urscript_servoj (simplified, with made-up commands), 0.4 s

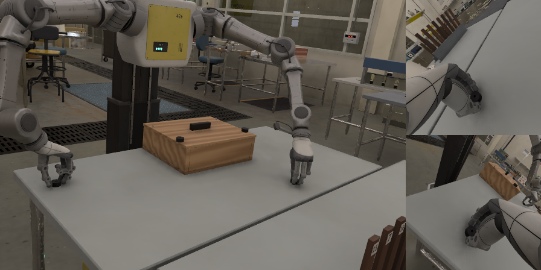R joints 51 83 -122 71 -8 59 22, 371 -576 17, 0 1 -100, -16 99 1, 26, tips 15 30 135, 26 72 135, 7 71 136, -11 43 71. L joints 73 35 -121 61 2 4 104, 749 134 17, 2 -2 -100, -77 64 -2, 27, tips 15 -29 134, 25 -72 136, 6 -72 135, -11 -44 71. Torso joints 796. Base. Camera 1405 -973 529, -69 66 -30, 67 74 10
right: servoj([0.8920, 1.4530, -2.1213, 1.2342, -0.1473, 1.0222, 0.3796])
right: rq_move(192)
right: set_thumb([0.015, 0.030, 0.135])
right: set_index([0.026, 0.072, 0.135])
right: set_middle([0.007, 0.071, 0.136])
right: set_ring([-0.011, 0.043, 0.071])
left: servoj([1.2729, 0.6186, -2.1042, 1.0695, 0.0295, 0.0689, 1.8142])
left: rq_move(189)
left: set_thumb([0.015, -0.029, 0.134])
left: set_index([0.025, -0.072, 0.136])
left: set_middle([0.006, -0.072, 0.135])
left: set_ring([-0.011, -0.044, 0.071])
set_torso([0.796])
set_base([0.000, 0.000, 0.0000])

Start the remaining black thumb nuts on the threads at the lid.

right: servoj([0.8894, 1.4503, -2.1207, 1.2306, -0.1440, 1.0255, 0.3772])
right: rq_move(235)
right: set_thumb([0.016, 0.038, 0.133])
right: set_index([0.026, 0.067, 0.135])
right: set_middle([0.007, 0.067, 0.134])
right: set_ring([-0.011, 0.043, 0.070])
left: rq_move(235)
left: set_thumb([0.016, -0.030, 0.134])
left: set_index([0.025, -0.065, 0.136])
left: set_middle([0.006, -0.068, 0.135])
left: set_ring([-0.011, -0.044, 0.070])
